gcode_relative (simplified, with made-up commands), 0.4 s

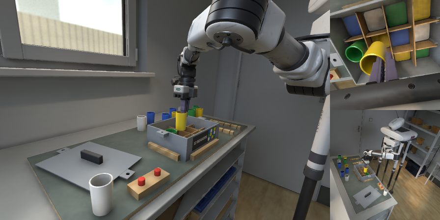R 626 -26 146, 1 4 -100, -29 -96 -4, 5. Base. Camera 423 621 315, 40 -89 -22, -91 -42 4

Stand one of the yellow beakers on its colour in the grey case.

G91 G1 X-0.7 Y-0.5 Z-55.2 A0.0 B0.0 C0.0 S0.0
